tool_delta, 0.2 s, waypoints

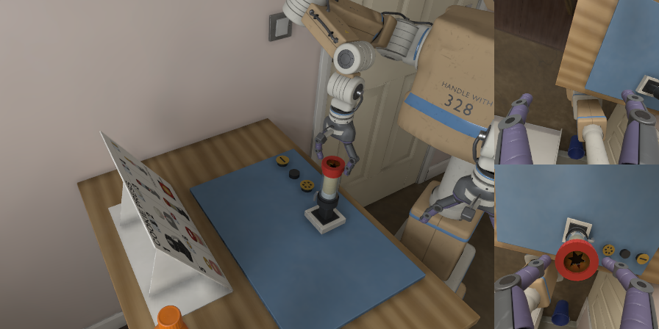R 224 731 848, 0 100 0, -67 0 74, 74, tips 0 -46 146, 0 45 147. L 418 650 527, 0 100 0, -76 0 65, 126, tips 0 75 146, 0 -74 147. Base. Camera 978, -1 65 76, 100 2 0

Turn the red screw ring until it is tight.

R500500501500500450501t500500500i500500500 L500501500500500500500
